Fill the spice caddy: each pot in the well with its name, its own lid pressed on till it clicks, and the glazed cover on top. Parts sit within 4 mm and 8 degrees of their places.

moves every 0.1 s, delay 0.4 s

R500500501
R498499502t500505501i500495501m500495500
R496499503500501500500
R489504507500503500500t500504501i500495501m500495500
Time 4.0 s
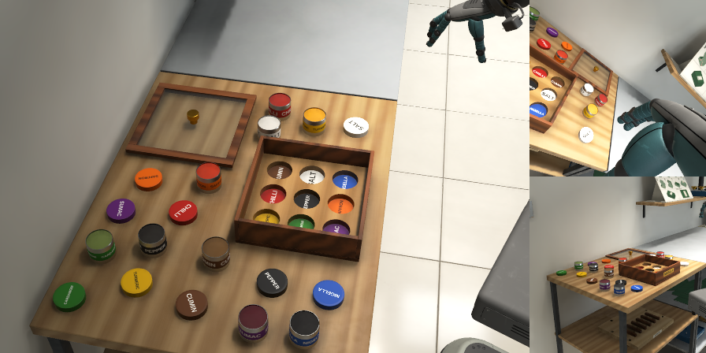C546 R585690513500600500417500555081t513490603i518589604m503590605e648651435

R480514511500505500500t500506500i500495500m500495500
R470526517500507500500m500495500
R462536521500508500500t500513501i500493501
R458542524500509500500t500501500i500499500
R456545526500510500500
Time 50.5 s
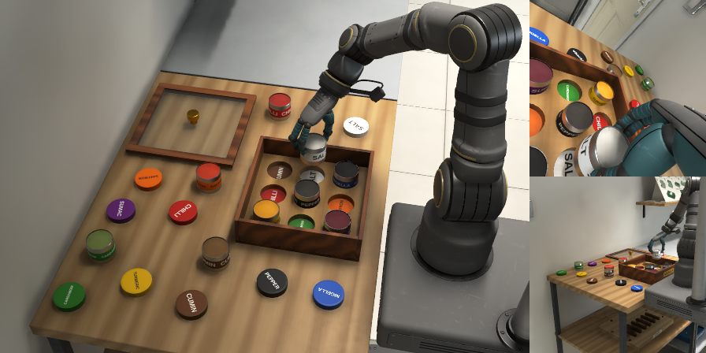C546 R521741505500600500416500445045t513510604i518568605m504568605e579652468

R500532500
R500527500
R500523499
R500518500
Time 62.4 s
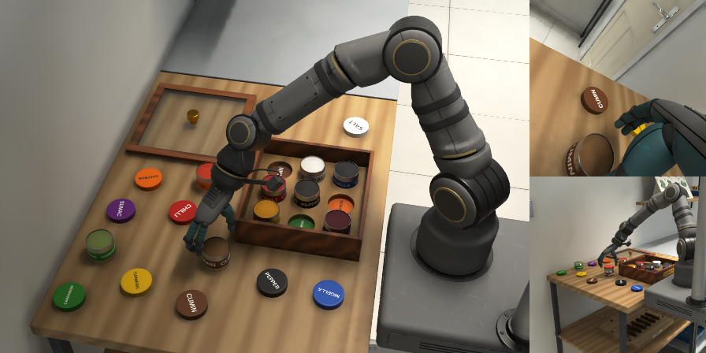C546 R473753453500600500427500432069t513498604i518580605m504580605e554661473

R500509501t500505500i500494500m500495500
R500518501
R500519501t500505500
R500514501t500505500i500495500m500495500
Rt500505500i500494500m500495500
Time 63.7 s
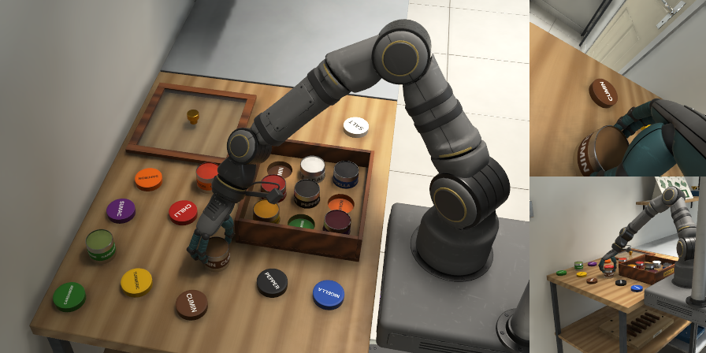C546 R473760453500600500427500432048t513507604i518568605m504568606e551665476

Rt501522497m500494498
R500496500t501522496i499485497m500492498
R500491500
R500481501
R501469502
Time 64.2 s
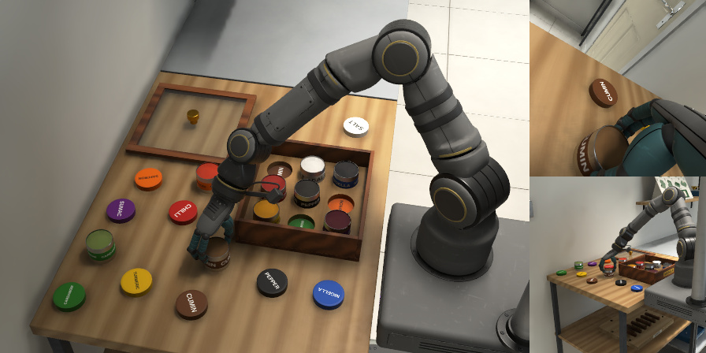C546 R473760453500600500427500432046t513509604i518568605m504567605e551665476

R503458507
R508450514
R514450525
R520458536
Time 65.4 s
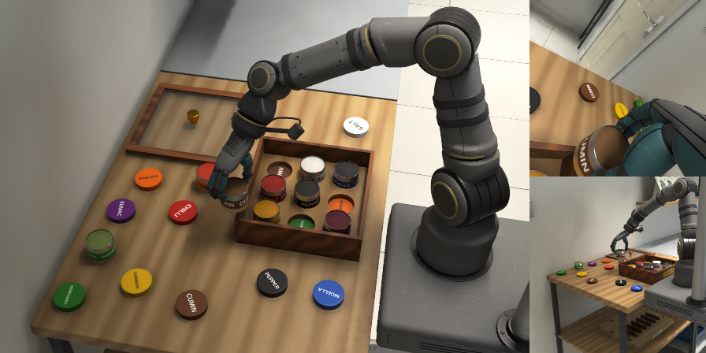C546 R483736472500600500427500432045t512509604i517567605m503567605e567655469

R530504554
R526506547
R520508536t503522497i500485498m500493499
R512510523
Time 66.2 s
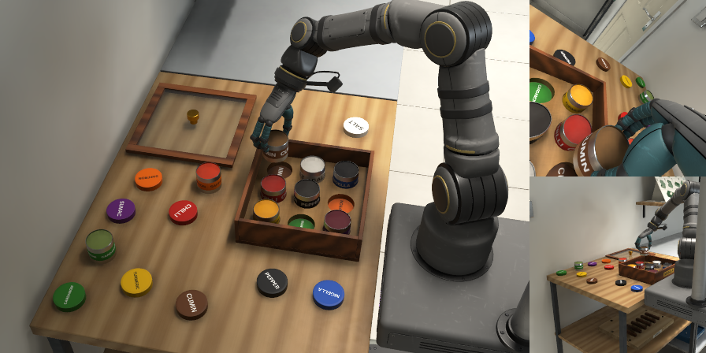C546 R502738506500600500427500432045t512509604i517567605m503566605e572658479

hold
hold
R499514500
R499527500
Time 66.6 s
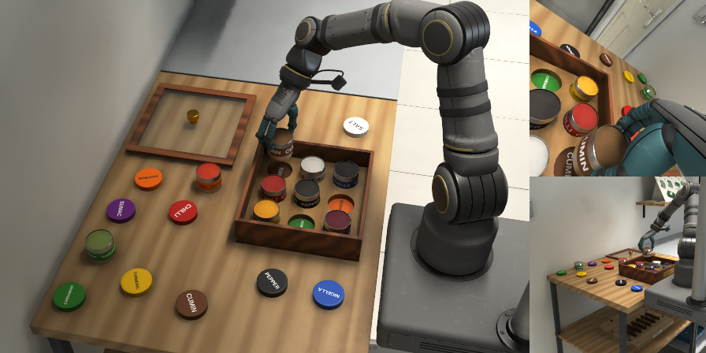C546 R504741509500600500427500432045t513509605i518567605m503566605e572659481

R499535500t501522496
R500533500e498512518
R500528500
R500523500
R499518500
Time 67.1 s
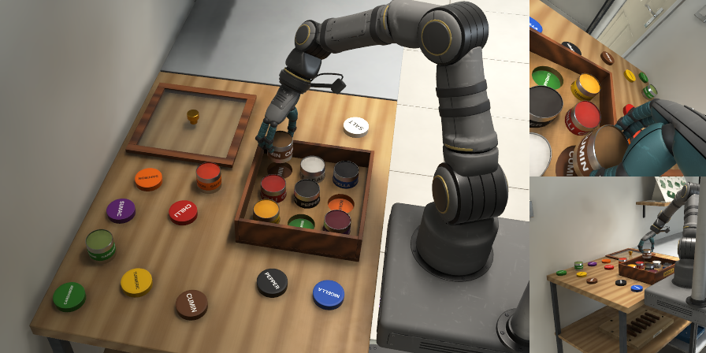C546 R504744509500600500427500432045t513509605i518567605m503566605e571660482

R499514500
R500509500
hold
hold
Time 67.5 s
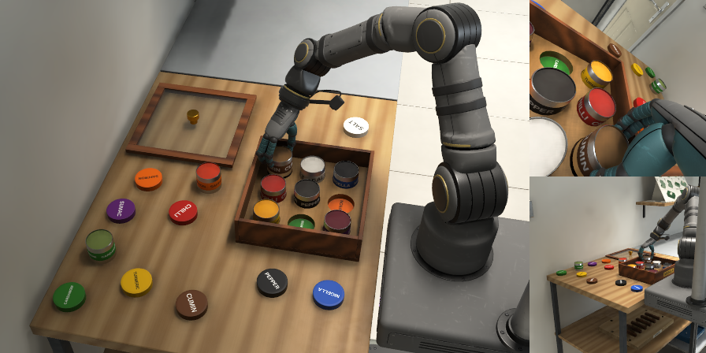C546 R504754509500600500427500432045t513509605i518568605m503566605e570664487

hold
R500500500t500511499i500492499m500496499
R500499500t501500500i500499500m500499500
Rt500499500i500501500m500501500
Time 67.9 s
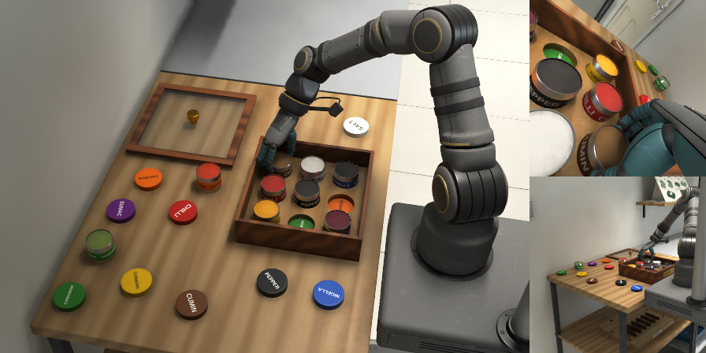C546 R504757509500600500427500432045t513510605i518568605m503566605e570665489

R500498500t500499500i500502500m500502500
R500495500t500499500i500502500m500503500
R500491500t500498500i500503500m500503500
R499480500t500492500i500508500m500509500
R496471500t500491500i500509500m500511500
R482466497t500493500
R465469495
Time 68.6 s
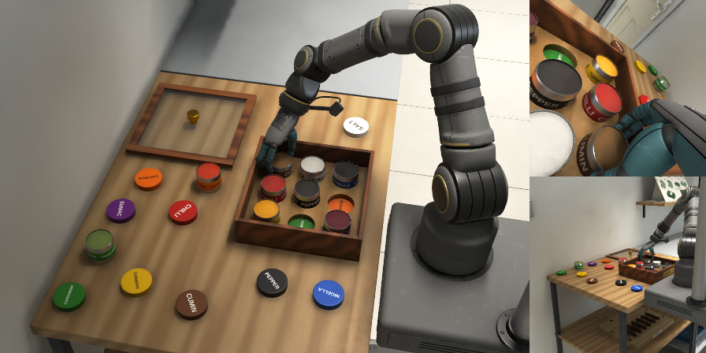C546 R504757509500600500427500432050t513507605i518570605m503569605e570665489

R448480492
R438493490
R432504489t500501500
R432512489
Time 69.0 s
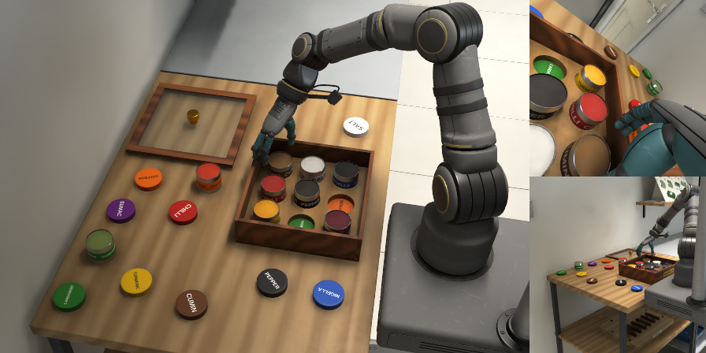C546 R502748509500600500427500432068t513499605i518579605m503579605e571662486

R440517490
R452520492
R469520495
R482518498
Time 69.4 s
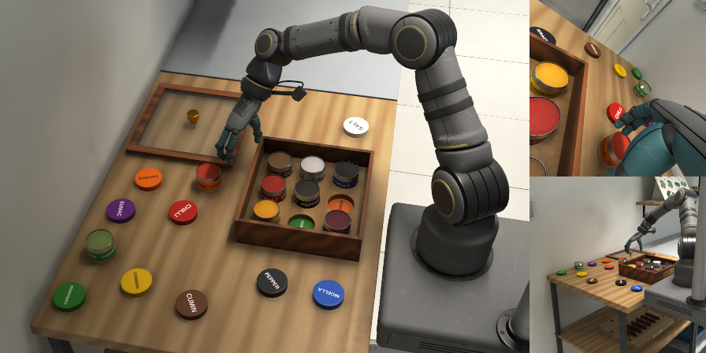C546 R482745506500600500427500431069t513498605i518579605m503580605e562667488

R492512499
hold
R500502500
hold
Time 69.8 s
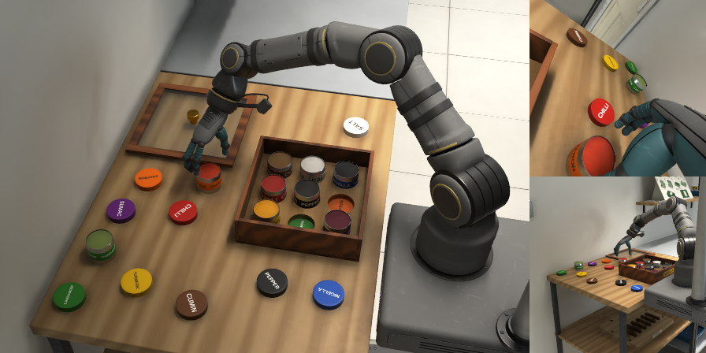C546 R468752503501600500427500431068t513499605i518579605m503580605e550676490

hold
R500500500
R500505500t500505500i500495500m500495500
R500515500
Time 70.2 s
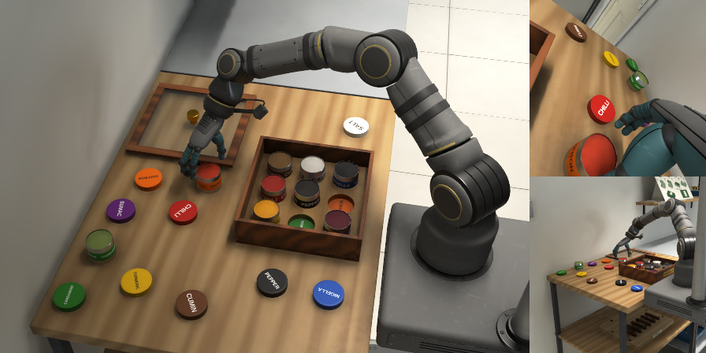C546 R466754503500600500427500432068t513499605i518579605m503580605e548678491

R501520500i500495500
R500517500t499504500i500495500m500495500
R500510500t499504500i500495500m500495500
Rt500504500i500495500m500495500
Rt500504500i500495500m500495500
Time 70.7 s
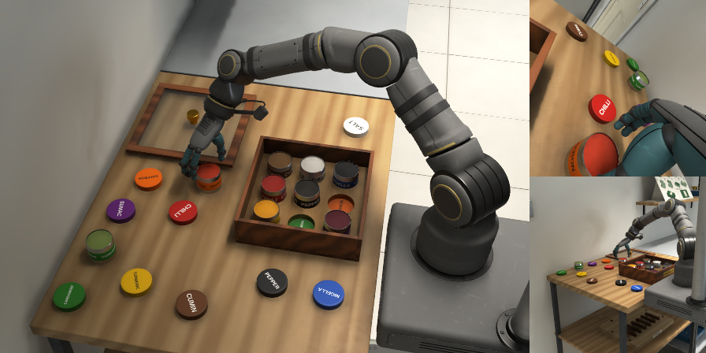C546 R467755503500600500427500432062t513502605i518576605m503577605e548679491

Rt500504500i500495500m500495500
Rt500504500i500498500m500495500
Rt500499500i500501500m500495500
Rt500503500i500498500m500499500
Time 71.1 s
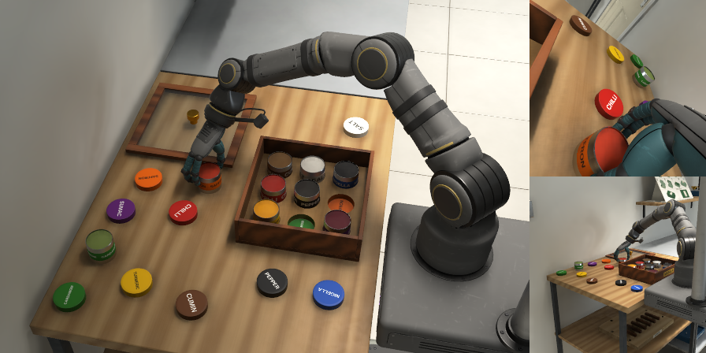C546 R467760503500600500427500432052t513506605i518570605m503572605e548681492

Rt501511499i500492499m500497499
Rt501520497i500487498m501495498
Rt501522497i499487498m501494498
R500499500t501522497i499485498m500492499
R501493500m500492499
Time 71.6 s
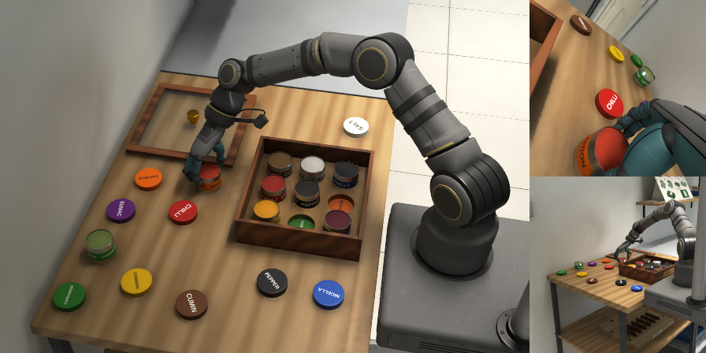C546 R467760503500600500427500432047t513508605i518568605m503567606e548681492

R501485500
R503473500t502522496
R506462499
R516453496
R528450492
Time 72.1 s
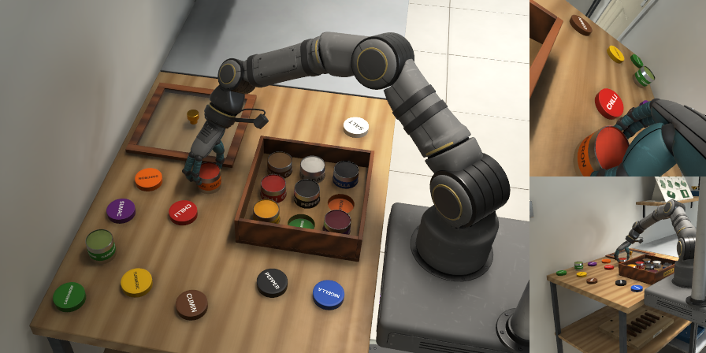C546 R467760503500600500427500432045t512509604i518567605m503566605e548681492

R543458488
R554470485
R562483483
R566492482
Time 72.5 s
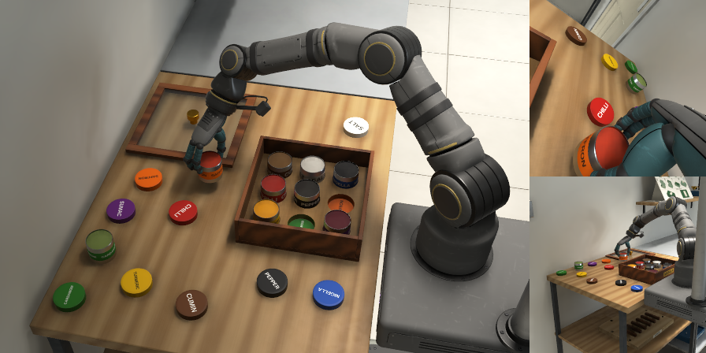C546 R468751503500600500427500432045t513509604i518567605m503566605e551675490

R567498482
R567500482
R568500482
R568500481
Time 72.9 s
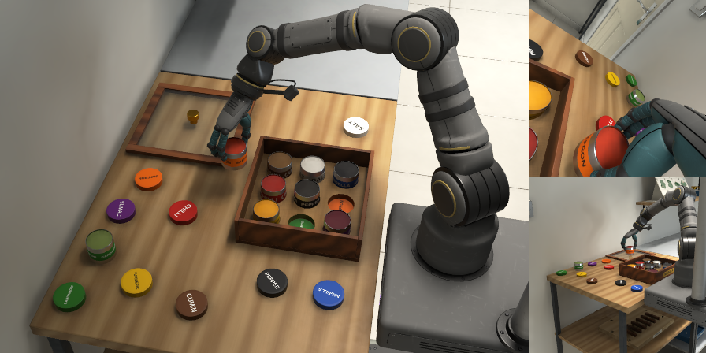C546 R483738499499600500427500432045t513509604i518567605m503566605e563662482

R568500481
R566501482
R559503484
R549505487
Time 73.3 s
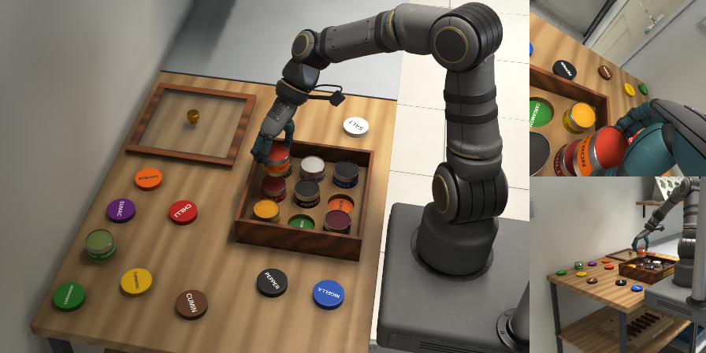C546 R505737493499600500427500432045t513509604i518567605m503566606e574653469

R534508491
R521510494
R510508497
hold
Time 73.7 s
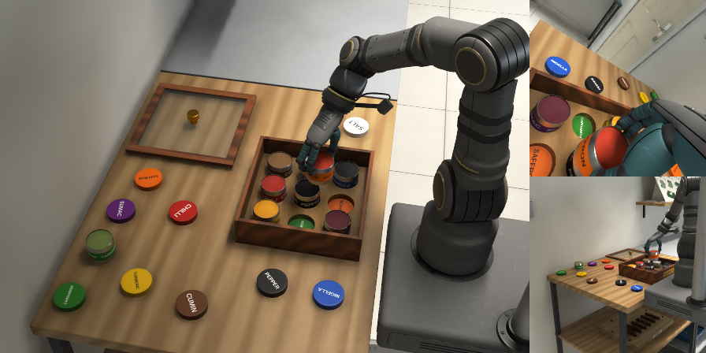C546 R526738487499600501427500432045t513509604i518567605m503566605e578650451

hold
hold
hold
R499514501
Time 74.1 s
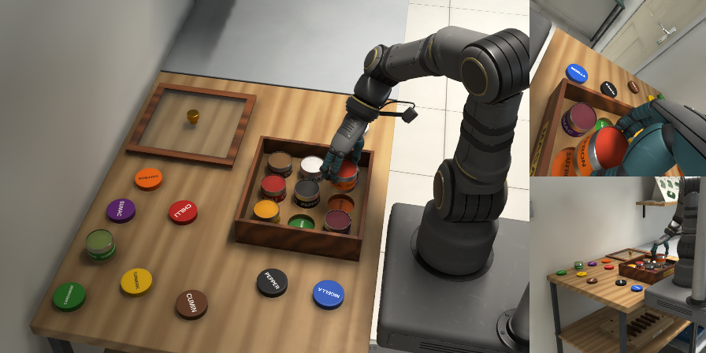C546 R535740485500600500427500432045t513509604i518567605m503566606e579650446

R499528500t500522497
R499535500
R499533500
R499527500
R500522500500500500500
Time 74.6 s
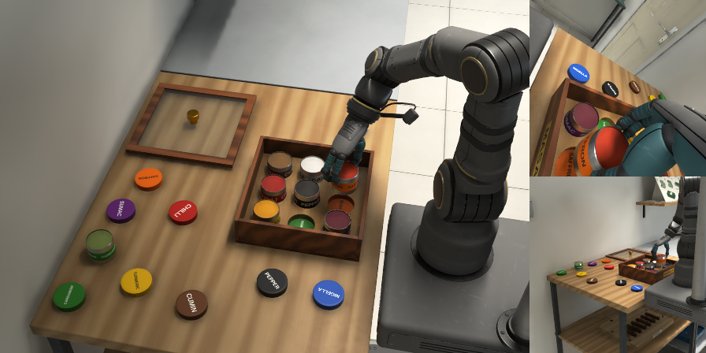C546 R535741484500600500427500432045t513509604i518567605m503566605e579650447

R500518500
R500514501
R499509501
R499505501
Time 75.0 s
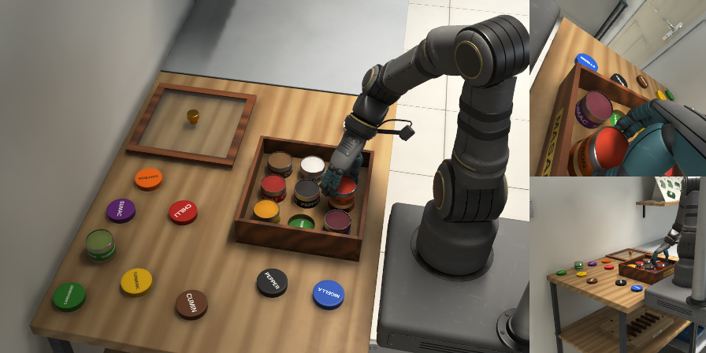C546 R535752484500600500427500431045t512509605i518567605m503566606e578650457

Rt503522496
hold
hold
R500500500t502517498i500489499m500494499
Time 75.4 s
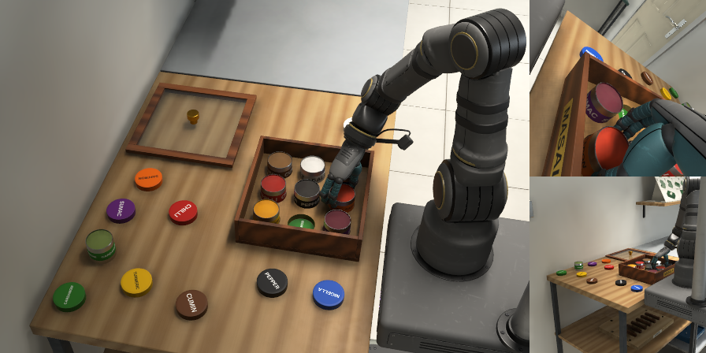C546 R535757484500600500427500432045t512509605i518567605m503566605e578651462

R500499500t500506500i500496500m500498500
Rt500499500i500501500m500501500
R499498500t500499500i500501500m500501500
R499495500t500498500i500502500m500502500
R499491501t500498500i500502500m500502500
R499480501t500495500i500506500m500507500
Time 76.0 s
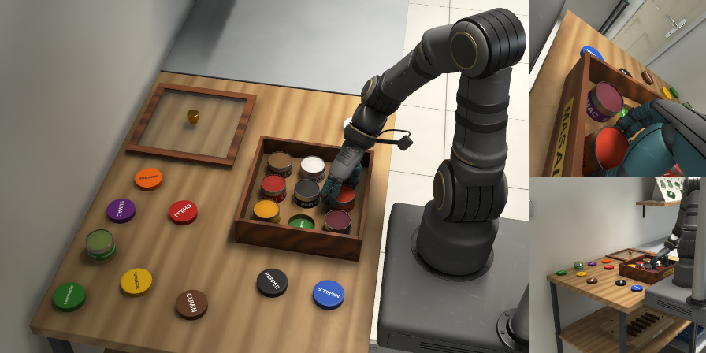C546 R535757484500600500427500431045t512509604i518567606m503566606e578651462

R497470500t500491500i500511500m500512500
R483464496499503500500t501493500
R466465492499506501500
R448475488499509501500
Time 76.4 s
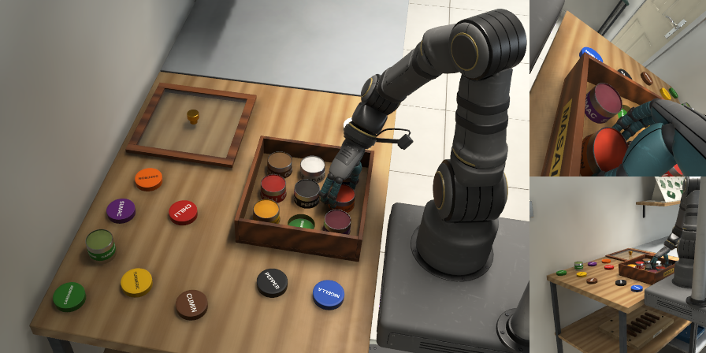C546 R535756484500600500427500431050t512506605i518569606m503568606e578651461

R437486486499510501500
R431495484499511501500
R429500484499512502500
R428502483499513502500
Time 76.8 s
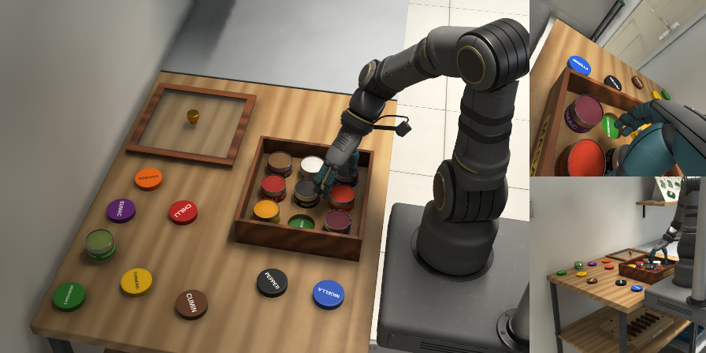C546 R531746484500600500425500433068t512499605i518580606m503579606e578650452

R428503483499513502500e483508536
R427504484499513502500
R427504484499512503500
R427503484500512503500
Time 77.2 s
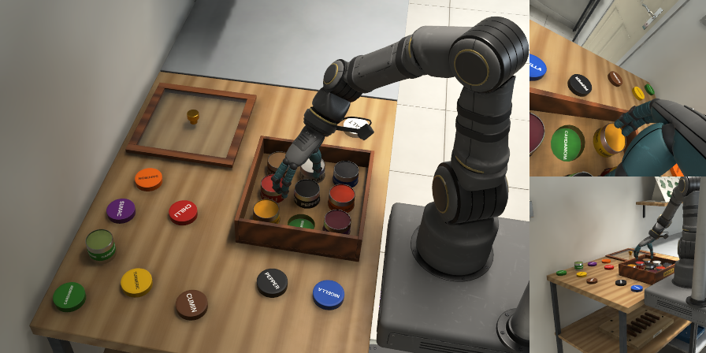C546 R511743479499600499418499442069t513498604i518580606m503580606e576650455

R427503483500513503500
R427504483500513503500
R427504483500513503500
R428505484500512502500
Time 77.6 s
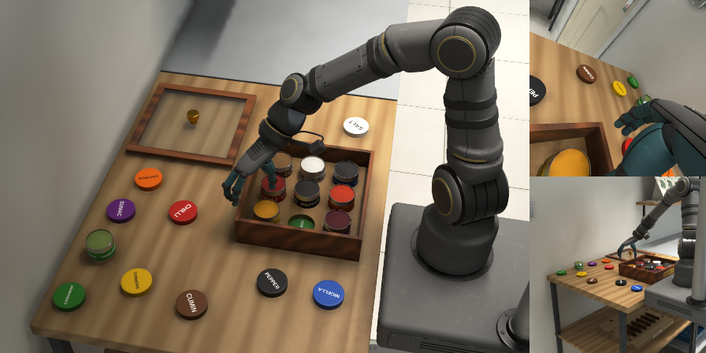C546 R488744474498600498411497454069t513498604i518580606m503580606e570653466

R428505484500512502500
R428505484500512502500
R428505484500513502500
R428505484501513502500
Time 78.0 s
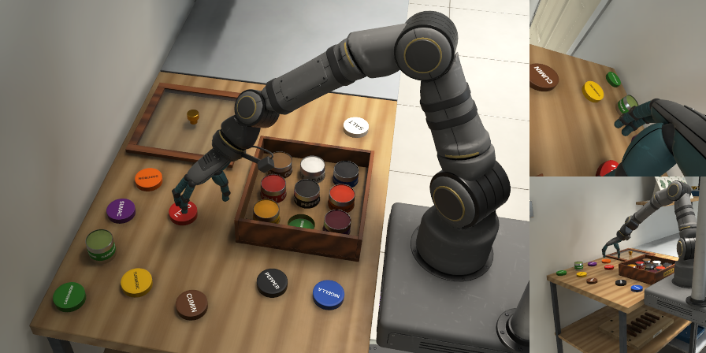C546 R465745469496600498406495466069t513498604i518580606m503580606e557659471

R430507484501512502500
R438510486501510502500
R450514488501509502500
R467517492501506502500
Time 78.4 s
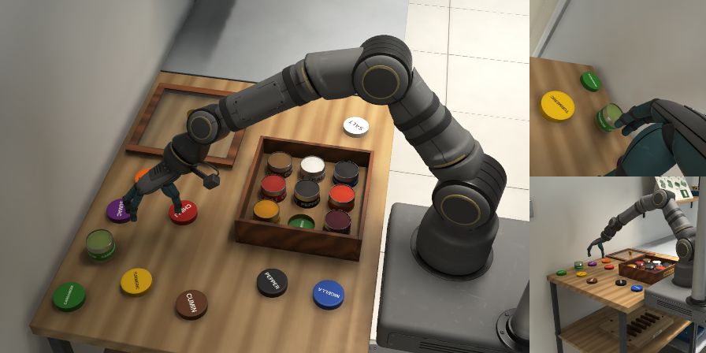C546 R442746463494600497402494479069t513498604i518580606m503580606e541667465

R481518496
R492513499
hold
hold
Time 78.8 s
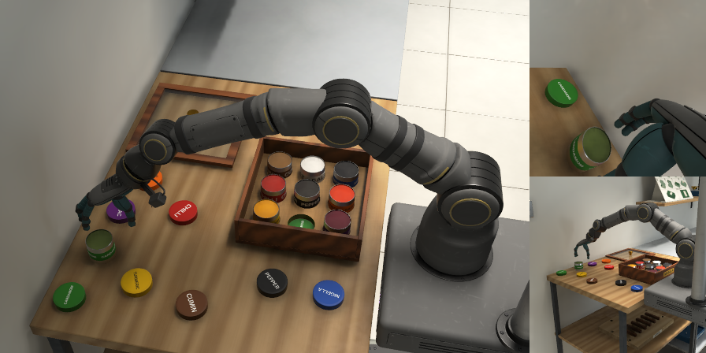C546 R422749459493600498401493491069t513498604i518580606m503580606e526682457

R500501501
hold
R500500501
R500505501t500505500i499496500m501496500
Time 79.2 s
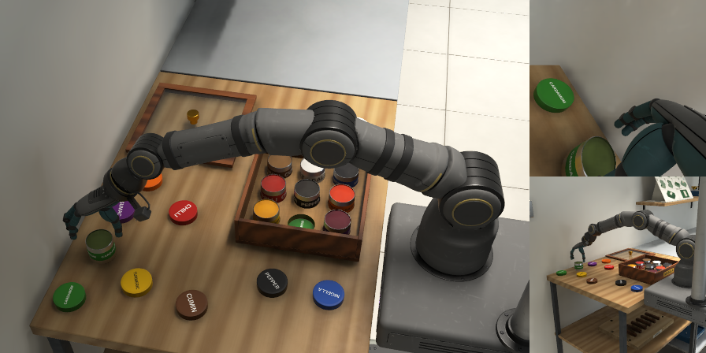C546 R417753457492600499401492494069t513498604i518580606m503580606e523689455

R500516502
R501522502t500505500m500496500
R501519502t500505500i500497500m500496500
R501511501t500505500i500497500m500495500
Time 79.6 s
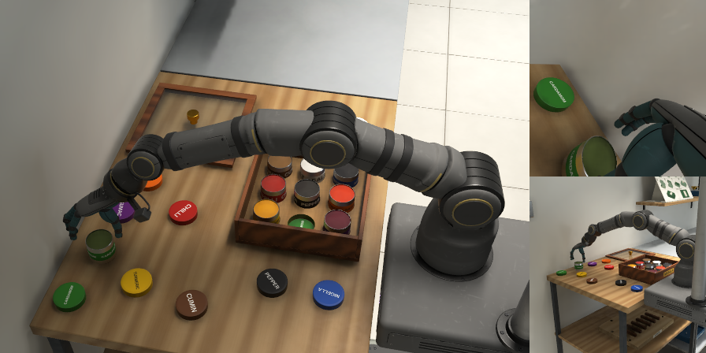C546 R417754458491600499401491494069t513498604i518580606m503580606e523689455

Rt500505500i500497500
R500502500t500504500i500497500m500495500
Rt500504500i500497500m500495500
Rt500504500i500497500m500495500
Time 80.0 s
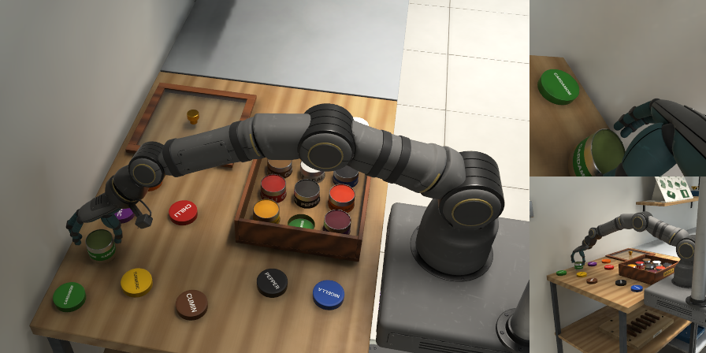C546 R417758458492600500401492494061t513503605i517576606m503576606e522691455

Rt500504500i500497500m500494500
Rt500499500i500496500m500500499
hold
Rt500504500i500499500m500497499
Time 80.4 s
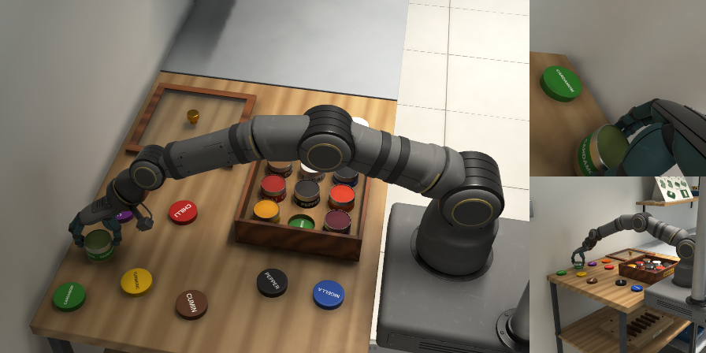C546 R417760458491600500401491494050t513508605i517572606m503570606e522692455

Rt500513499i500495499m500494499
Rt501521497i500491499m500492499
Rt501522497i500488499m500492499
R500498501t501522496i500487498m500491498
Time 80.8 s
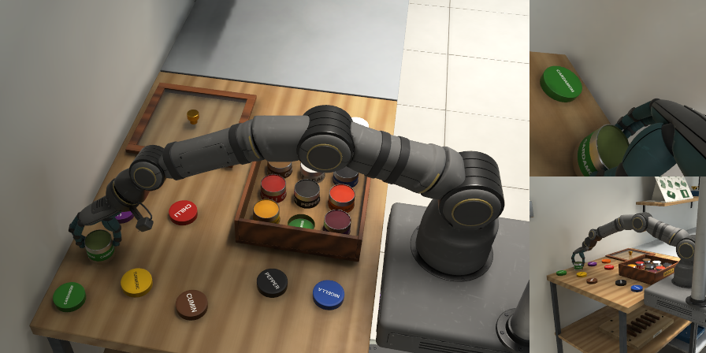C546 R417760458491600500401491494049t513507605i517569606m503569605e521692455

R501493501m501490498
R503486501
R512477502500499500500
R524472504500497500500
R540471507500494500500
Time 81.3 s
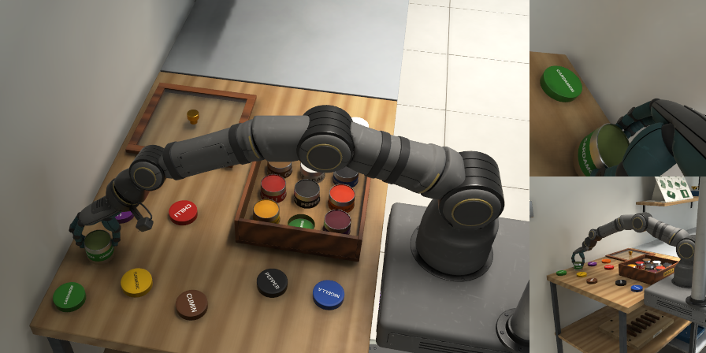C546 R417760458492600500401492494045t513511605i518569605m503568605e521692455

R554473509500492500500
R563477509500490500500
R567481509500489500500
R569484509500489499500
